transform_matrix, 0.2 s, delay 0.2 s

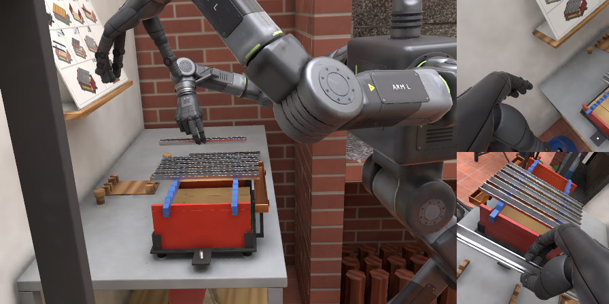R 438 -363 989, -22 -2 -98, 17 98 -6, 16, tips 16 29 124, 23 60 125, 6 60 125, -10 42 56, -22 42 51. L 561 156 1268, -11 -16 -98, -90 43 3, 96, tips 15 12 123, 21 -106 124, 4 -106 125, -13 -107 122, -28 -104 102. Base. Camera 517 924 1364, -12 -94 -31, -99 14 -5
right matrix: -0.961 0.173 -0.218 0.438 0.182 0.983 -0.020 -0.363 0.211 -0.059 -0.976 0.989; gripper: 0.016; thumb: 0.016 0.029 0.124; index: 0.023 0.060 0.125; middle: 0.006 0.060 0.125; ring: -0.010 0.042 0.056; little: -0.022 0.042 0.051
left matrix: -0.413 -0.904 -0.111 0.561 -0.890 0.426 -0.161 0.156 0.193 0.032 -0.981 1.268; gripper: 0.096; thumb: 0.015 0.012 0.123; index: 0.021 -0.106 0.124; middle: 0.004 -0.106 0.125; ring: -0.013 -0.107 0.122; little: -0.028 -0.104 0.102
base: 0.000 0.000 0.000

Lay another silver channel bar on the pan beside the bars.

right matrix: -0.961 0.174 -0.217 0.457 0.182 0.983 -0.015 -0.246 0.211 -0.054 -0.976 1.017; gripper: 0.001; thumb: 0.018 0.058 0.113; index: 0.021 0.046 0.119; middle: 0.005 0.046 0.119; little: -0.021 0.041 0.052
left matrix: -0.413 -0.904 -0.110 0.562 -0.890 0.426 -0.162 0.156 0.194 0.031 -0.981 1.268
